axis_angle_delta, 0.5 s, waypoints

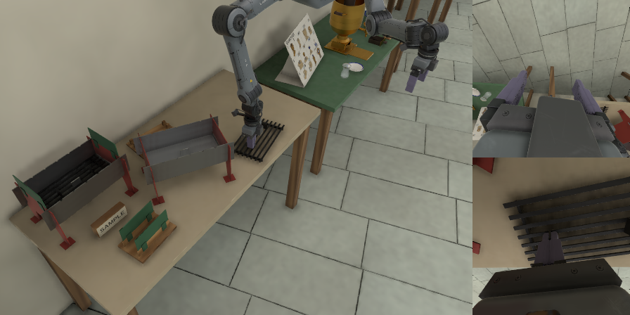R 99 -527 793, 0 0 -100, -28 96 0, 4. L 533 -46 1071, 0 0 -100, 0 -100 0, 94. Base. Camera 903 -1462 1937, -49 51 -71, 73 69 -1

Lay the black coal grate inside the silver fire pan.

right position: -0.6 -1.7 19.2; rotation: 0.02 -0.01 1.00 11.2; gripper: 0.0
left position: 0.0 0.0 0.0
